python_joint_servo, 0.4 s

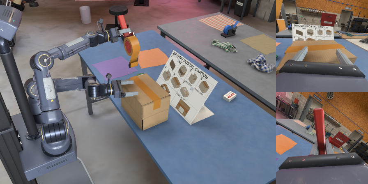R joints -80 56 -71 71 128 -18 -134, 630 82 451, 100 -1 0, -1 -79 61, 22. L joints 3 101 93 105 0 -89 -115, 542 -145 215, 96 -28 -8, -28 -96 0, 100. Torso joints 418. Base. Camera -39 -1156 1083, 41 68 -61, 86 -51 1
right.servo_j([-1.404, 0.976, -1.242, 1.237, 2.242, -0.313, -2.338])
right.gripper.move(0.022)
left.servo_j([0.047, 1.771, 1.620, 1.841, -0.005, -1.553, -2.016])
left.gripper.move(0.100)
torso.move(0.418)
base.move(0.000, 0.000, 0.000)

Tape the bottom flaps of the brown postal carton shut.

right.servo_j([-1.426, 0.850, -1.372, 1.401, 2.215, -0.128, -2.334])
right.gripper.move(0.000)
left.servo_j([0.047, 1.773, 1.618, 1.840, -0.007, -1.553, -2.014])
torso.move(0.419)
